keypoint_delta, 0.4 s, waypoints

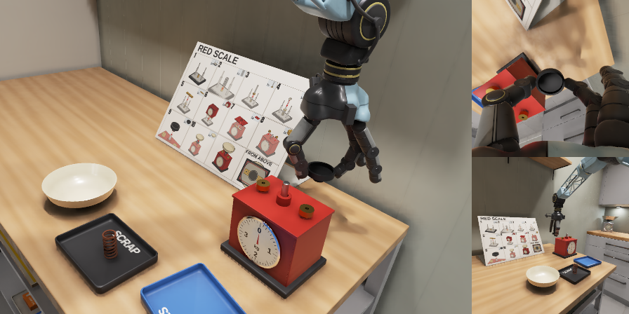R 199 357 626, 2 100 1, 98 -3 17, 50, tips 0 -38 176, 30 99 174, 0 36 178, -30 99 175. Camera 514, 5 49 87, 100 -9 0

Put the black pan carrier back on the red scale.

R466452463518499488480500512t500510498i500497502m500484497r500498501
